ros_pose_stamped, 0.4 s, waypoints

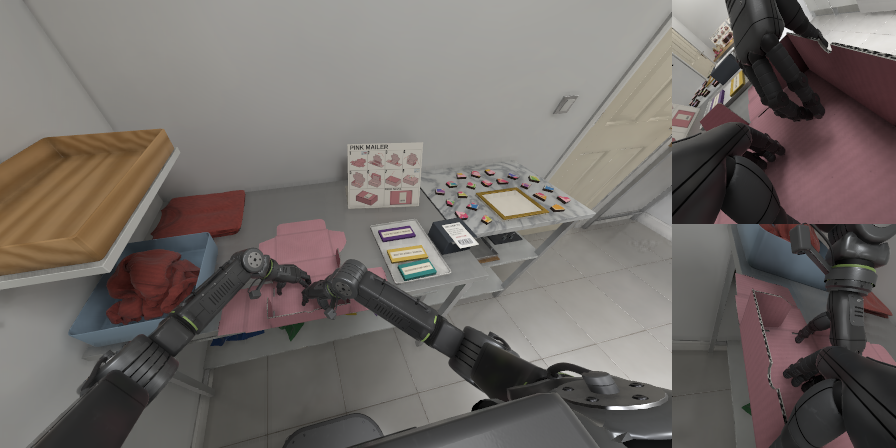R 423 -24 883, -18 3 -98, 69 72 -10, 81, tips 10 -12 102, 18 87 105, 3 86 105, -11 87 102, -23 85 87. L 518 41 853, 1 -2 -100, -4 100 -2, 80, tips 13 5 104, 18 -86 105, 3 -88 105, -11 -85 102, -23 -85 88. Base. Camera 129 -16 1522, 69 -15 -71, -21 -98 0
right_pose: {position: {x: 0.4227, y: -0.0241, z: 0.8827}, orientation: {x: -0.374, y: -0.923, z: 0.019, w: 0.089}}
right_gripper: {position: 0.0806}
right_thumb: {thumb_x: 0.0097, thumb_y: -0.0116, thumb_z: 0.1025}
right_index: {index_x: 0.0179, index_y: 0.0871, index_z: 0.1049}
right_middle: {middle_x: 0.0032, middle_y: 0.0864, middle_z: 0.1054}
right_ring: {ring_x: -0.0107, ring_y: 0.0872, ring_z: 0.1025}
right_little: {little_x: -0.0234, little_y: 0.0853, little_z: 0.0872}
left_pose: {position: {x: 0.5180, y: 0.0413, z: 0.8534}, orientation: {x: -0.021, y: 1.000, z: -0.008, w: 0.005}}
left_gripper: {position: 0.0797}
left_thumb: {thumb_x: 0.0134, thumb_y: 0.0054, thumb_z: 0.1038}
left_index: {index_x: 0.0177, index_y: -0.0858, index_z: 0.1053}
left_middle: {middle_x: 0.0027, middle_y: -0.0880, middle_z: 0.1049}
left_ring: {ring_x: -0.0105, ring_y: -0.0855, ring_z: 0.1025}
left_little: {little_x: -0.0234, little_y: -0.0848, little_z: 0.0875}
base: {forward: 0.0000, left: 0.0000, turn_left: 0.000}

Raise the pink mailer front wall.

right_pose: {position: {x: 0.4187, y: -0.0292, z: 0.8576}, orientation: {x: -0.371, y: -0.921, z: 0.049, w: 0.110}}
right_gripper: {position: 0.0801}
right_thumb: {thumb_x: 0.0088, thumb_y: -0.0096, thumb_z: 0.1035}
right_index: {index_x: 0.0178, index_y: 0.0886, index_z: 0.1045}
right_middle: {middle_x: 0.0032, middle_y: 0.0886, middle_z: 0.1053}
right_ring: {ring_x: -0.0107, ring_y: 0.0893, ring_z: 0.1025}
right_little: {little_x: -0.0235, little_y: 0.0872, little_z: 0.0864}
left_pose: {position: {x: 0.5157, y: 0.0416, z: 0.8429}, orientation: {x: -0.017, y: 1.000, z: -0.001, w: -0.001}}
left_gripper: {position: 0.0647}
left_thumb: {thumb_x: 0.0110, thumb_y: 0.0020, thumb_z: 0.1046}
left_middle: {middle_x: 0.0067, middle_y: -0.0840, middle_z: 0.1069}
left_ring: {ring_x: -0.0105, ring_y: -0.0857, ring_z: 0.1024}
left_little: {little_x: -0.0238, little_y: -0.0851, little_z: 0.0869}
